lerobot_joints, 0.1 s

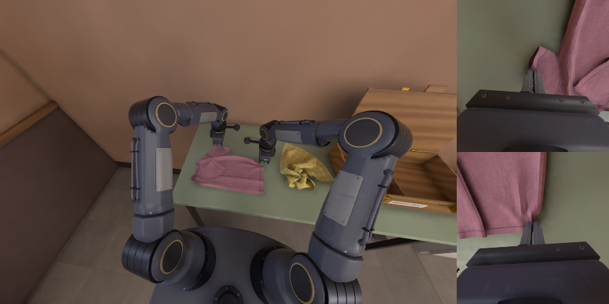R joints -8 47 11 91 -36 53 -50, 501 -87 15, 1 0 -100, 100 0 1, 3. L joints -6 52 4 74 -27 59 -66, 575 138 14, 0 0 -100, -100 -1 0, 2. Torso joints 424. Base. Camera 47 11 651, 61 9 -79, 15 -99 0
{"right_j1.pos": -7.9, "right_j2.pos": 47.0, "right_j3.pos": 11.4, "right_j4.pos": 91.4, "right_j5.pos": -35.6, "right_j6.pos": 53.4, "right_j7.pos": -49.7, "right_grip.pos": 3, "left_j1.pos": -5.7, "left_j2.pos": 52.4, "left_j3.pos": 4.3, "left_j4.pos": 74.4, "left_j5.pos": -27.2, "left_j6.pos": 59.1, "left_j7.pos": -65.7, "left_grip.pos": 2, "t1.pos": 423.7, "forward.pos": 0.0, "left.pos": 0.0, "turn_left.pos": 0.0}

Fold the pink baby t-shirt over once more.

{"right_j1.pos": -7.9, "right_j2.pos": 47.1, "right_j3.pos": 11.4, "right_j4.pos": 91.6, "right_j5.pos": -35.7, "right_j6.pos": 53.3, "right_j7.pos": -49.6, "right_grip.pos": 5, "left_j1.pos": -5.9, "left_j2.pos": 52.5, "left_j3.pos": 4.1, "left_j4.pos": 74.5, "left_j5.pos": -27.3, "left_j6.pos": 59.2, "left_j7.pos": -65.5, "left_grip.pos": 0, "t1.pos": 423.4, "forward.pos": -0.1, "left.pos": 0.0, "turn_left.pos": 0.0}
